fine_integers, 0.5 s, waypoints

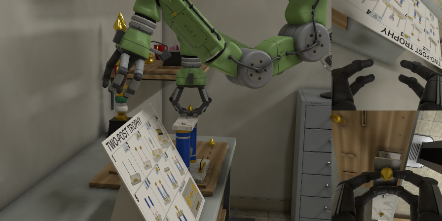R 396 61 951, 1 0 -100, -99 -16 -1, 21, tips 18 -18 131, 18 19 131, -18 6 130, -18 -6 130. L 507 471 1084, 35 19 -92, -50 87 -1, 54, tips 18 35 134, 18 -35 134, -18 -34 134, -18 35 134. Base. Camera 157 1587 1270, 20 -96 -19, -98 -20 0
39566,6092,95112,-23852,20313,-84,2070,1783,-1773,13075,1842,1897,13065,-1842,560,12987,-1842,-590,12998,50665,47084,108369,-7022,26446,1396,5399,1837,3497,13403,1842,-3502,13415,-1842,-3403,13377,-1842,3465,13436,0,0,0

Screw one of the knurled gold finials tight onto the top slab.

41059,5427,95020,-11912,29087,-46,615,1805,-865,12582,1842,453,12414,-1842,-546,12286,-1842,482,12310,50683,47071,108370,-7023,26449,1391,5423,1836,3498,13395,1842,-3544,13435,-1842,-3406,13350,-1842,3422,13423,0,-1,-3
